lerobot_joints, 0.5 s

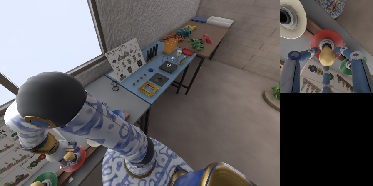R joints -37 19 -1 125 0 35 -62, 358 215 953, 1 1 -100, -13 99 0, 50, tips 0 -33 147, 29 17 147, -28 17 147. Torso joints 580. Base. Camera -12 90 1601, 40 -51 -76, -78 -62 0
{"j1.pos": -36.7, "j2.pos": 19.4, "j3.pos": -1.0, "j4.pos": 125.0, "j5.pos": 0.4, "j6.pos": 35.0, "j7.pos": -62.1, "grip.pos": 35, "thumb_x.pos": 0.0, "thumb_y.pos": -32.8, "thumb_z.pos": 146.7, "index_x.pos": 28.5, "index_y.pos": 16.5, "index_z.pos": 146.7, "middle_x.pos": -28.3, "middle_y.pos": 16.8, "middle_z.pos": 147.0, "t1.pos": 580.1, "forward.pos": 0.0, "left.pos": 0.0, "turn_left.pos": 0.0}

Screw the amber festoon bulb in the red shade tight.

{"j1.pos": -22.9, "j2.pos": 20.0, "j3.pos": 14.5, "j4.pos": 125.0, "j5.pos": -8.3, "j6.pos": 35.1, "j7.pos": -116.8, "grip.pos": 35, "thumb_x.pos": 0.0, "thumb_y.pos": -32.8, "thumb_z.pos": 146.8, "index_x.pos": 28.0, "index_y.pos": 16.8, "index_z.pos": 147.0, "middle_x.pos": -28.2, "middle_y.pos": 16.8, "middle_z.pos": 147.0, "t1.pos": 580.0, "forward.pos": 0.0, "left.pos": -0.1, "turn_left.pos": 0.0}
